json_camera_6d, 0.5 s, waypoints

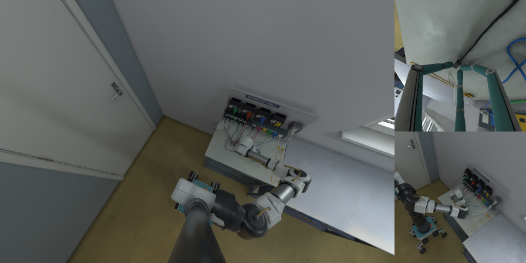R 520 222 1163, 55 50 67, 29 -87 41, 14, tips 0 -26 199, 6 4 199, -6 3 200. Base. Camera 1937, 0 -42 -91
{"arm": {"position": [0.520, 0.222, 1.163], "rotation": [-0.783, 0.032, 0.622, 0.287, -0.867, 0.407], "gripper": 0.014, "thumb": [0.000, -0.026, 0.199], "index": [0.006, 0.004, 0.199], "middle": [-0.006, 0.003, 0.200]}, "base": [0.000, 0.000, 0.000]}

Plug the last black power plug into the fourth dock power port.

{"arm": {"position": [0.521, 0.228, 1.175], "rotation": [-0.780, 0.017, 0.626, 0.301, -0.867, 0.398], "gripper": 0.014, "thumb": [0.000, -0.027, 0.199], "index": [0.005, 0.003, 0.200], "middle": [-0.006, 0.003, 0.200]}, "base": [0.000, 0.000, 0.000]}
